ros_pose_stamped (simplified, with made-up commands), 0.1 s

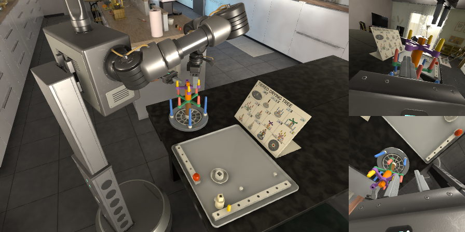R 473 -183 1159, 0 1 -100, -83 -56 -1, 41. L 587 41 1032, 6 -100 0, -100 -6 0, 0. Base. Camera -272 -827 1753, 52 57 -64, 71 -70 -5
right_pose: {position: {x: 0.4732, y: -0.1831, z: 1.1588}, orientation: {x: -0.882, y: 0.471, z: 0.004, w: 0.006}}
right_gripper: {position: 0.0405}
left_pose: {position: {x: 0.5871, y: 0.0410, z: 1.0320}, orientation: {x: 0.513, y: -0.486, z: 0.515, w: 0.485}}
left_gripper: {position: 0.0000}
base: {forward: 0.0000, left: 0.0000, turn_left: 0.000}

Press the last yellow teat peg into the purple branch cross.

right_pose: {position: {x: 0.4512, y: -0.2391, z: 1.1386}, orientation: {x: -0.878, y: 0.478, z: 0.007, w: 0.002}}
left_pose: {position: {x: 0.5888, y: 0.0062, z: 1.0272}, orientation: {x: 0.514, y: -0.486, z: 0.515, w: 0.485}}
left_gripper: {position: 0.0004}
